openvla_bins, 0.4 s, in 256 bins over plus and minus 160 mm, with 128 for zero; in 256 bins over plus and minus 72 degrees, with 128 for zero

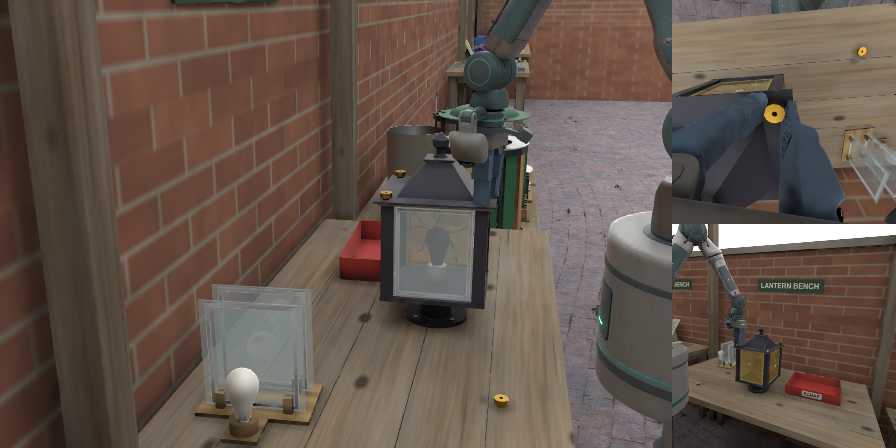R 289 -50 1466, 0 96 29, -56 24 -79, 22. Base. Camera 684, -1 -96 -29

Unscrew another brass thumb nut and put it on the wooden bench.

136 128 127 128 43 102 53 128 128 128
